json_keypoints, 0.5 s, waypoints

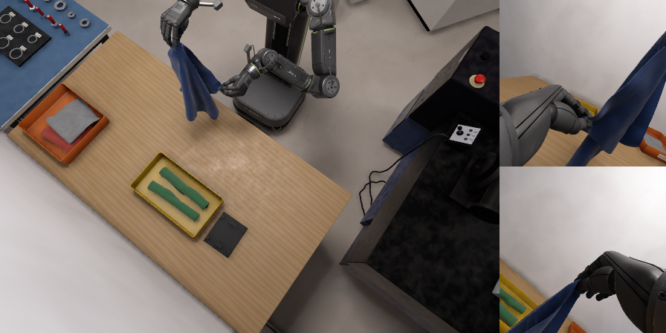R 628 -19 1313, 59 4 -81, 81 3 59, 0, tips 13 40 104, 19 45 106, 3 40 106, -11 38 102, -23 40 92. L 565 81 1069, 55 -75 -38, -83 -53 -16, 0, tips 13 -33 105, 18 -41 105, 3 -38 106, -11 -38 102, -24 -40 92. Base. Camera 1012 503 2095, -24 -16 -96, -55 83 0
{"right": {"points": [557.2, -23.0, 1409.8, 619.8, -19.1, 1307.0, 635.9, -18.4, 1318.8], "thumb": [12.5, 40.1, 104.4], "index": [18.7, 45.4, 106.5], "middle": [2.8, 39.5, 106.1], "ring": [-10.6, 38.5, 102.3], "little": [-23.5, 39.6, 91.8]}, "left": {"points": [499.0, 170.2, 1114.8, 556.4, 75.5, 1067.6, 573.1, 86.1, 1070.8], "thumb": [12.8, -33.0, 104.9], "index": [18.4, -41.4, 105.3], "middle": [3.5, -38.0, 105.5], "ring": [-10.9, -38.2, 102.5], "little": [-23.6, -40.1, 91.9]}, "base": [0.0, 0.0, 0.000]}

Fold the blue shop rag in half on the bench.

{"right": {"points": [572.1, -28.4, 1405.0, 627.8, -27.2, 1298.3, 644.7, -27.2, 1309.0], "thumb": [18.8, 78.7, 79.0], "index": [15.2, 19.0, 93.1], "middle": [4.9, 27.9, 98.7], "ring": [-10.6, 38.4, 102.3], "little": [-23.6, 39.5, 91.8]}, "left": {"points": [536.2, 218.2, 1178.6, 585.4, 138.4, 1102.9, 602.8, 146.2, 1108.7], "thumb": [18.2, -71.8, 80.5], "index": [14.3, -18.3, 92.2], "middle": [4.6, -27.4, 98.9], "ring": [-10.9, -38.6, 102.1], "little": [-23.5, -40.4, 91.9]}, "base": [-0.2, 0.2, 0.000]}
